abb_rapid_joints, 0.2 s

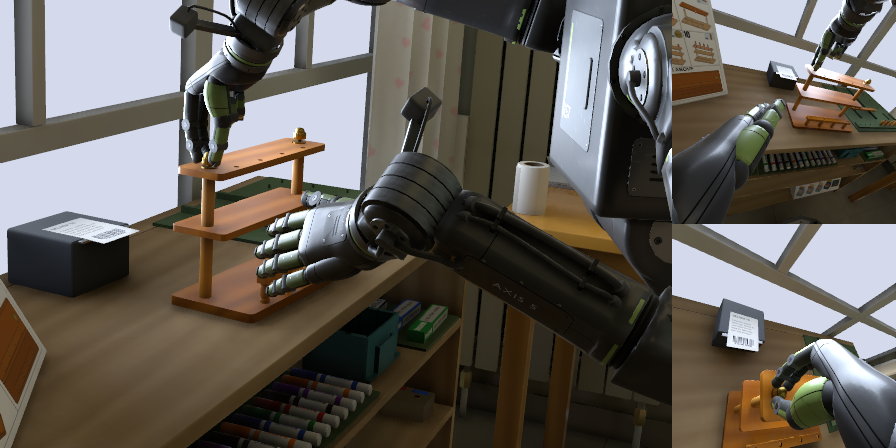R joints 103 11 -101 86 73 -105 125, 529 -60 201, 1 -1 -100, 59 -81 1, 11, tips 14 36 124, 24 59 126, 6 64 126, -10 43 56, -22 42 51. L joints -5 51 11 122 103 -72 21, 337 203 158, -34 -75 -57, -93 37 7, 30, tips 56 -104 74, 27 -144 97, 4 -154 102, -18 -145 98, -40 -123 85. Torso joints 383. Base. Camera 371 1247 469, 0 -97 -26, -100 -1 6
T_ROB_R: MoveAbsJ [103.2,10.6,-101.1,85.8,73.2,-105.0,124.9], vmax, fine, tool0;
T_ROB_R: g_MoveTo 10.6;
T_ROB_R: Set_thumb [14.1,35.6,123.8];
T_ROB_R: Set_index [24.1,58.7,125.6];
T_ROB_R: Set_middle [5.7,63.8,125.8];
T_ROB_R: Set_ring [-10.1,42.6,56.0];
T_ROB_R: Set_little [-21.8,41.6,50.8];
T_ROB_L: MoveAbsJ [-4.9,50.9,11.1,121.8,102.5,-72.4,21.4], vmax, fine, tool0;
T_ROB_L: g_MoveTo 29.9;
T_ROB_L: Set_thumb [55.5,-103.9,74.4];
T_ROB_L: Set_index [27.2,-143.7,96.7];
T_ROB_L: Set_middle [4.3,-153.8,101.8];
T_ROB_L: Set_ring [-17.5,-144.7,97.6];
T_ROB_L: Set_little [-40.0,-123.2,84.8];
Set_torso [383.0];
Set_base [0.0,0.0,0.0];

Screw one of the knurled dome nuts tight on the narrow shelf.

T_ROB_R: MoveAbsJ [104.0,17.8,-101.3,95.8,67.5,-94.0,108.4], vmax, fine, tool0;
T_ROB_R: g_MoveTo 18.3;
T_ROB_R: Set_thumb [14.1,30.6,123.8];
T_ROB_R: Set_index [24.1,63.7,125.6];
T_ROB_R: Set_middle [5.7,68.8,125.8];
T_ROB_R: Set_ring [-10.2,42.8,55.8];
T_ROB_R: Set_little [-21.4,41.6,50.7];
T_ROB_L: MoveAbsJ [-5.1,50.8,11.1,121.8,102.3,-72.3,21.2], vmax, fine, tool0;
T_ROB_L: g_MoveTo 29.7;
T_ROB_L: Set_thumb [55.7,-103.8,75.0];
T_ROB_L: Set_index [27.2,-143.6,96.8];
T_ROB_L: Set_ring [-17.6,-145.1,97.4];
T_ROB_L: Set_little [-40.0,-123.6,84.0];
Set_torso [384.7];
Set_base [0.0,0.1,0.0];
